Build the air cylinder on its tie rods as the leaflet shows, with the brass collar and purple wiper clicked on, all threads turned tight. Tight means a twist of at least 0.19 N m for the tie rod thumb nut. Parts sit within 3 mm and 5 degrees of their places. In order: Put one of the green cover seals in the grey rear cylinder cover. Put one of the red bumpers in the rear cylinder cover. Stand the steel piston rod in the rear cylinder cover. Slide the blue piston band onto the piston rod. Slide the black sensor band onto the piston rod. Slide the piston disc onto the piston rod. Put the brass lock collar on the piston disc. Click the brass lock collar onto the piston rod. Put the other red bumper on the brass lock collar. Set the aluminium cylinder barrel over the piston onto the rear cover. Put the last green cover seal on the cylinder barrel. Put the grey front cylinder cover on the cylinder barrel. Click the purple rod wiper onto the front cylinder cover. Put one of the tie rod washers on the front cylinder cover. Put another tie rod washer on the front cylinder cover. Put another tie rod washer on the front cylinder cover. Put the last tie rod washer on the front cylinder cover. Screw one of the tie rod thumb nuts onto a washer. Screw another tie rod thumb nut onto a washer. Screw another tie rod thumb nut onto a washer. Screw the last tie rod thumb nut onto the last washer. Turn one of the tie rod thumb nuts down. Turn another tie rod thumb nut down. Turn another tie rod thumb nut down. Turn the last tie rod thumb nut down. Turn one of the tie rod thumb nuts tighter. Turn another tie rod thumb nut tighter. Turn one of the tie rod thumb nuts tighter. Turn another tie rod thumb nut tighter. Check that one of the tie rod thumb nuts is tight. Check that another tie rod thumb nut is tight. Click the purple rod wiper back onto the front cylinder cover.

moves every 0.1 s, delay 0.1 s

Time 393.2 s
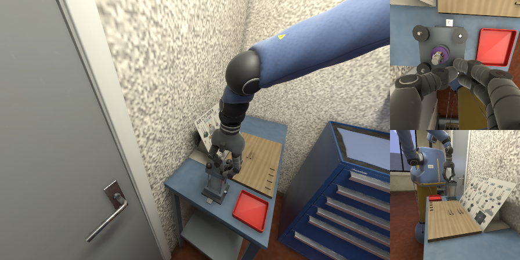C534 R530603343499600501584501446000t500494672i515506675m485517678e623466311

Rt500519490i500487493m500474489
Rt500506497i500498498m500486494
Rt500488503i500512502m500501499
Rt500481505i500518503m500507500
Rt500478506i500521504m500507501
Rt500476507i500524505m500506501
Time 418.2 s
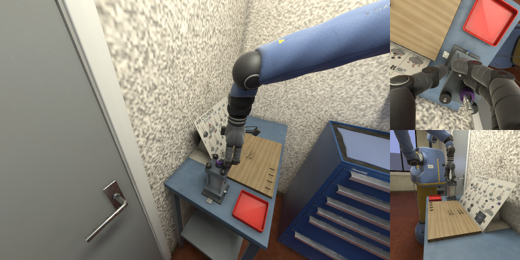C534 R540605357500600501483501401019t500475676i515505670m485528678e629475313

R494497495499494501500t500499500i500543509m500499500
R494498496499486501500i500544510m500496500
R498499499500474500500i500504502m500495500
R500498499500462500500i500483499e500495496
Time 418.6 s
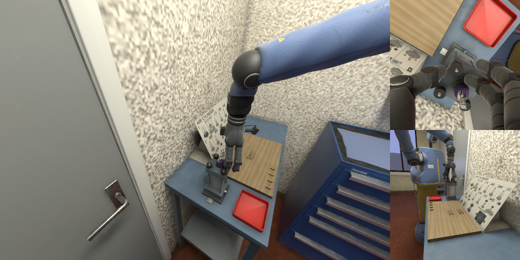C534 R539604357500600500498500400041t500474676i515548680m485527678e630474314

R500498498500456500500i500478498
R499498498500457500500i500486498e497494496
R498501498500470500500
R498502499500484499500
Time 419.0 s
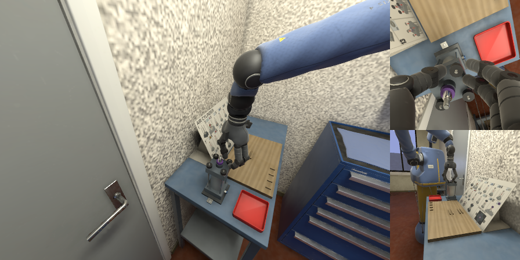C534 R539604356500600500555500417029t500474676i515526679m485525678e629471312

hold
hold
R499499499
Rt500504500i500495500m500495500
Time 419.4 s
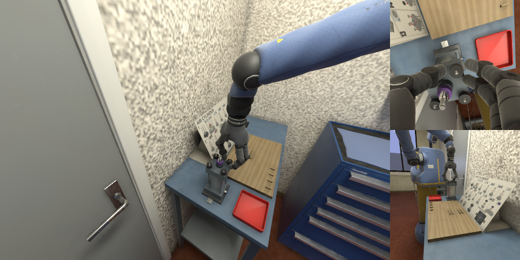C534 R539604356500600500562500421028t500474676i515525678m485525678e628471312

hold
Rt500504500i500495500m500495500
Rt500504500i500494500m500495500
Rt500504500i500495500m500495500
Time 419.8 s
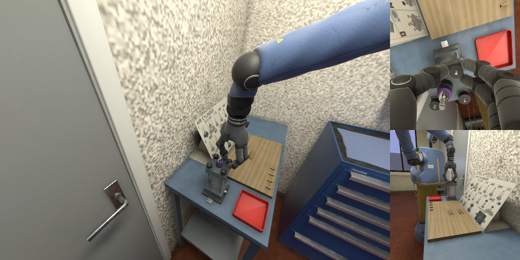C534 R539604356500600500562500421018t500479676i515519678m485519678e628471313

Rt500504500i500494500m500495500
Rt500504499i500496499m500496499
Rt500517492i500487494m500487494
Rt500528485i500478489m500478489
Rt500532482i500476488m500475488
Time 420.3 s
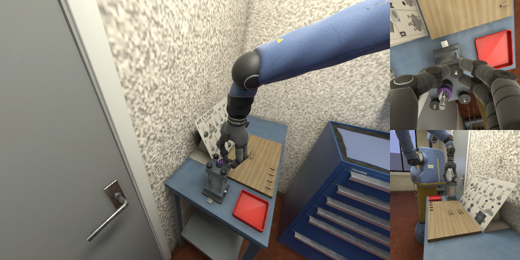C534 R539604356500600500562500421013t500481676i515516678m485516678e628471313

R499498499501505500500
R498498499501516500500
R498498499500525501500t500530484
R497498499500529501500m500475488e504505502
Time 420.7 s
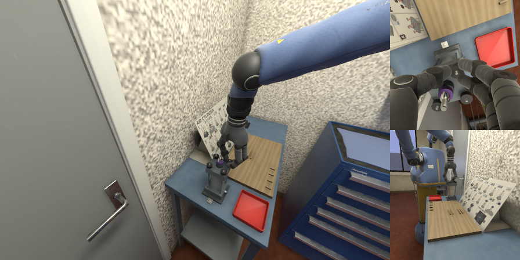C534 R539605356500600500550500413010t500482675i515514677m485516677e629473313

R496498499500530500500
R495498499500530500500i500480491m500472487
R495498499501529500500
R495497499501529500500i500480490m500473488e504505501
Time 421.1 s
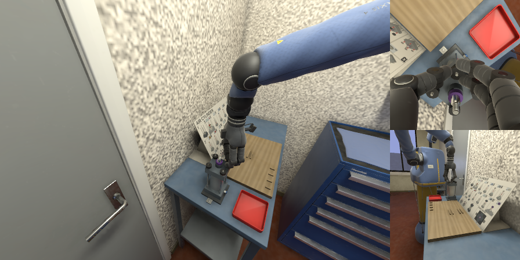C534 R539605357500600500515499401008t500484675i515510676m485518678e629474314

R494497500500524501500e503504501
R494497500500513501500
hold
hold
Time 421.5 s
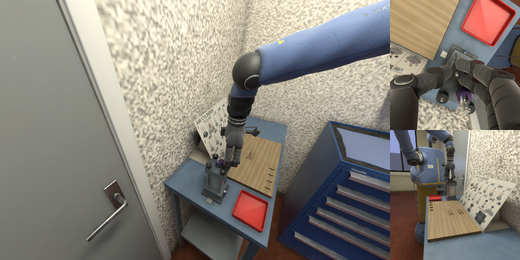C534 R539605357500600500484500401008t500484675i515510676m485518678e629475314

Rt500524488i500485492m500478491
Rt500510496i500494497m500491497
Rt500499500i500501500m500501500
Rt500498500i500501500m500502500
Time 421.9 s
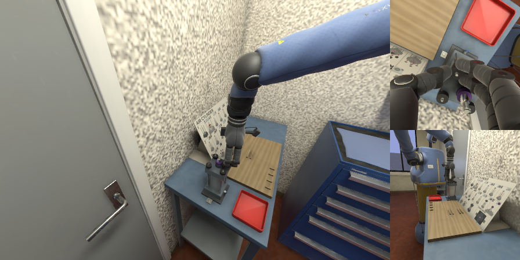C534 R539605357500600500484500401009t500483675i515511676m485518678e629475314

Rt500497500i500502500m500502500
Rt500497500i500503500m500503500
Rt500494500i500510500m500505499
Rt500496501i500513501m500505500
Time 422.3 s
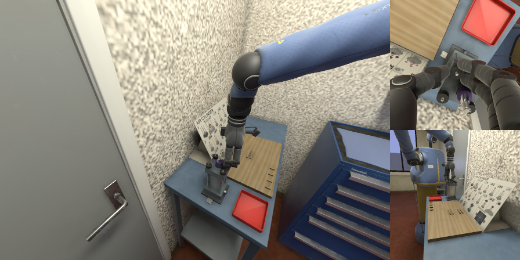C534 R539605357500600500484500401017t500479675i515514677m485522678e629475314

Rt500497501i500512501m500503500
hold
R498498499t500499500i500500501
R498488499t500499500i500497500
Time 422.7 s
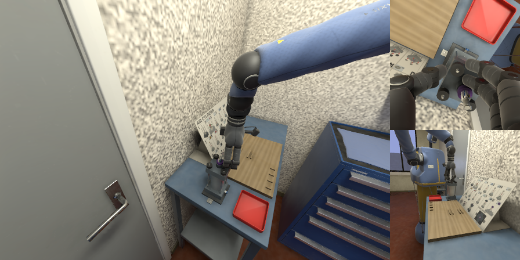C534 R539605357500600500484500401028t500475676i515527678m485524678e630475314

R497476499500499500500
R493463497500491500500
R487458496500482500500e492476482
R474467493500477499500m500499500
